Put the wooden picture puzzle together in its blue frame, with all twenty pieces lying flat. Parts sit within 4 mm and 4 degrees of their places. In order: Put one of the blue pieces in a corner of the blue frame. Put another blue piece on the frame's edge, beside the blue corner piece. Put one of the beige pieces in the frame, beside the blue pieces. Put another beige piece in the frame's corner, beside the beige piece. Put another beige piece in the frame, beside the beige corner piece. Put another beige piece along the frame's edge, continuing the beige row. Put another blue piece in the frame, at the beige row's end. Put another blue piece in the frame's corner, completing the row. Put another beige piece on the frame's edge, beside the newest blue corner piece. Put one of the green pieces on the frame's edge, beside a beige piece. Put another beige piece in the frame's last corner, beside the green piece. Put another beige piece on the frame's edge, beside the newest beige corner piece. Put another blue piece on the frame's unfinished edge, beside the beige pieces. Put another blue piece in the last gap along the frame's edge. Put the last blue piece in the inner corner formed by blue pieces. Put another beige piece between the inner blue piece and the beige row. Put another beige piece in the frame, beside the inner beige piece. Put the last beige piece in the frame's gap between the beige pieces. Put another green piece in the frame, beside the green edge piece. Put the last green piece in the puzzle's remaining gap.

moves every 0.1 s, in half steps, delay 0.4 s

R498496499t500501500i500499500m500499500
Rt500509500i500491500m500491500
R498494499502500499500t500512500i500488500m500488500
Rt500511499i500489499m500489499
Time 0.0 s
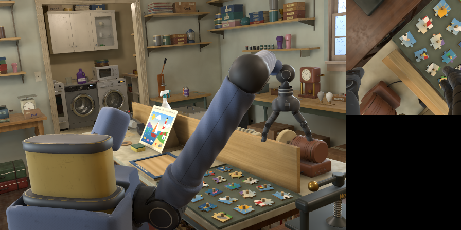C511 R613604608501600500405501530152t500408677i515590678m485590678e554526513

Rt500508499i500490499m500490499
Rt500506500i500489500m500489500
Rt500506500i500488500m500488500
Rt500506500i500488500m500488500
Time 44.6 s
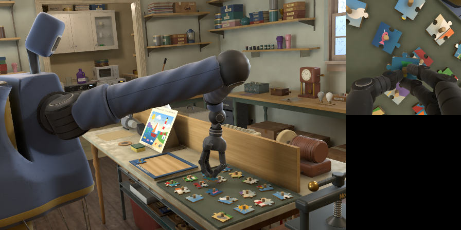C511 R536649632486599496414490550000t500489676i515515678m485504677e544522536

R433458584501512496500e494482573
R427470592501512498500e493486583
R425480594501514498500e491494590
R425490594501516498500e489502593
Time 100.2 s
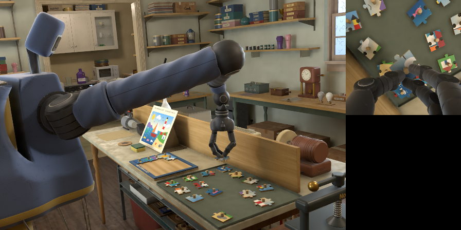C511 R550631651498600500403498523000t500492676i515519678m485508677e542513548

R432496580502570499500e485500577
R430500583502570499500e487520579
R429504585501568502500e478508590
R424512591501566502500e470502598
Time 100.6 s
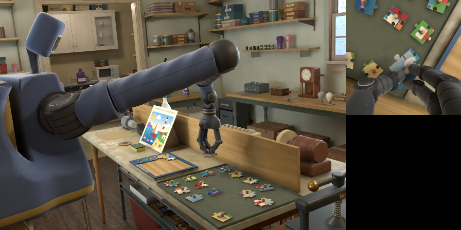C511 R538631668499600501428499569000t500492676i515519678m485508677e541512564

R422516591502562499500e469514596
R420524592502556499500e471536596
R424528591502548499500e468542597
R432536582502532499500
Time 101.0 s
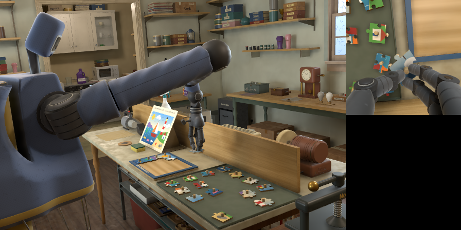C511 R523632686499600501473499596000t500492676i515519678m485508677e536512583

R439540572502516499500
R452544558
R464542542
R479536523e487526529
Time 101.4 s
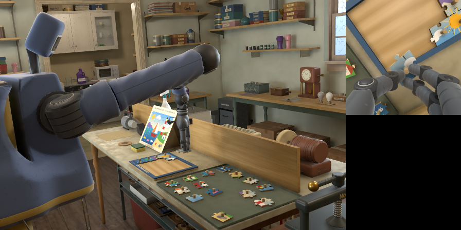C511 R506638707500600501516499599000t500492676i515519678m485508677e528517605

R488526510
R495512504
hold
hold
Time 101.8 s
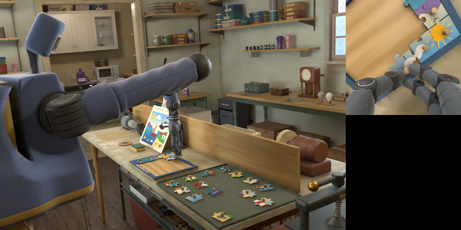C511 R496647720500600501523499597000t500492676i515519678m485508677e522526620

hold
hold
hold
R500498500
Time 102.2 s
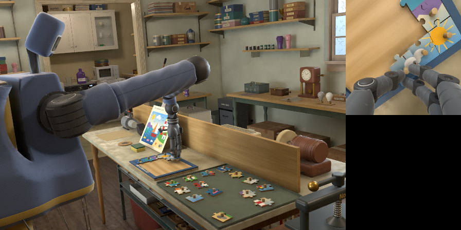C511 R495651722500600502523498597000t500492676i515519678m485508677e521528622

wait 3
R497500497
R496500493500502500500
R495500491
R496500493
R497502497
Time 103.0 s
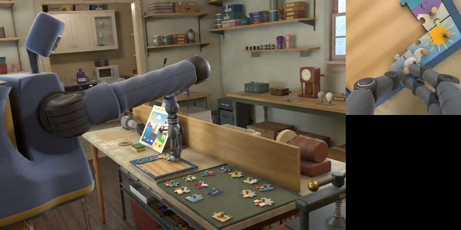C511 R495651722500600502523498597000t500492676i515519678m485508677e521528622

R498502501
R498502501
R498502501
R498504499
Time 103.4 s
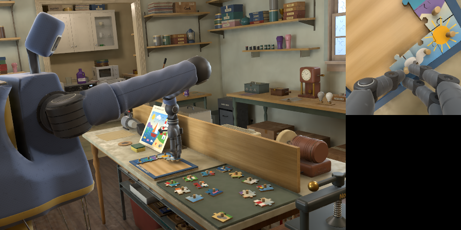C511 R495652720500600502524498597000t500492676i515519678m485508677e522528620

R496504499
R496504501
R498506501
R498506501
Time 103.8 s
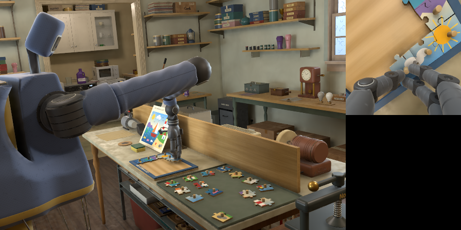C511 R495653720500600502524498597000t500492676i515519678m485508677e522529620

hold
hold
R498500499
R498504499t500502499
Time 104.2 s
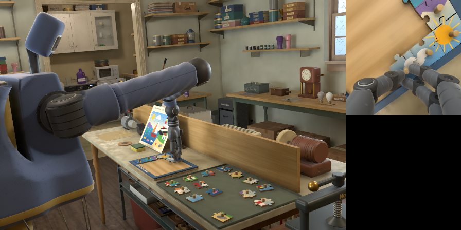C511 R495655720500600502524498597000t500492676i515519678m485508677e522530621

Rt500501500i500498500
R498504501t500499500i500501500m500501500
Rt500497500i500502500m500503500
R498502499t500496500i500504500m500504500
R498498499t500494500i500505500m500505500
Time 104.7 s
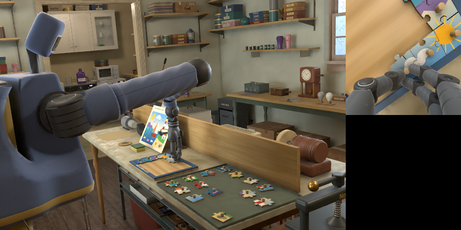C511 R495655720500600502524498597000t500493676i515519678m485508677e523530621

R498490499t500487501i500508500m500507500
R499474498t500486501i500507500m500506501
R502458493t500493501i500501500m500505501e500474492
R518442476499500498500t500499500i500496500
R537434456499498498500t500502500i500493500
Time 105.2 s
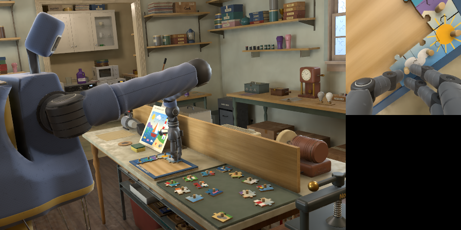C511 R495655720500600502524498597007t500488675i515523678m485513677e523531621

R556436436500494500500i500493500
R569446422500492500500i500496500e538466414
R578462415498490501500e535472413
R579474413498488501500e534476407
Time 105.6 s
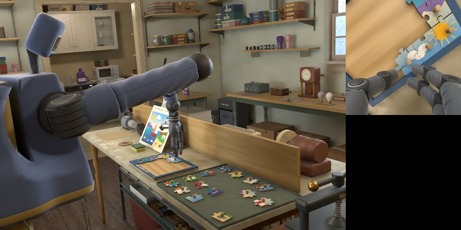C511 R498645716501600502524497597020t500479676i515524678m485518678e524525617

R578484411498486501500e532488408
R580488410498486501500e529492406
R580494410498486501500e526496409
R581494412498486499500e521498415
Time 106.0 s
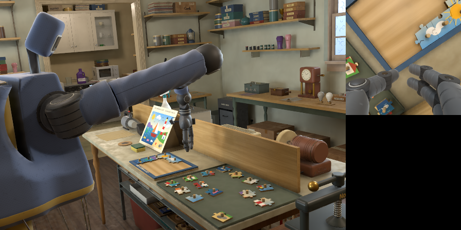C511 R514636699501600503517497599017t500480676i515519678m485518678e532516598

R582494410498484499500e518498411
R580494410498484501500e514500413
R580492410500484500500e511500416
R582494410499484498500e508500419
